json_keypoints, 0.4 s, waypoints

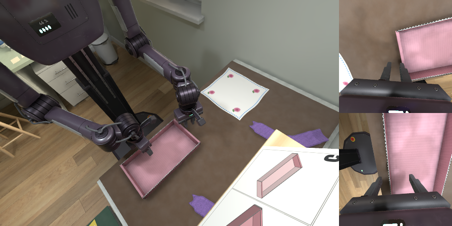R 381 -42 79, 0 0 -100, 100 1 0, 76. L 452 173 92, 0 0 -100, -33 -94 0, 23. Base. Camera 701 -61 736, -46 28 -84, 68 72 -14
{"right": {"points": [381.9, -42.9, 199.0, 333.5, -42.7, 79.2, 429.4, -42.1, 78.9]}, "left": {"points": [451.6, 173.8, 211.7, 444.9, 152.8, 91.8, 459.2, 193.7, 91.7]}, "base": [0.0, 0.0, 0.000]}

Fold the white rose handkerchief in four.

{"right": {"points": [397.6, -15.7, 213.6, 349.1, -15.8, 93.9, 445.0, -15.2, 93.4]}, "left": {"points": [454.0, 207.3, 217.7, 439.1, 185.1, 97.9, 468.9, 227.7, 97.5]}, "base": [-0.2, -0.1, 0.000]}
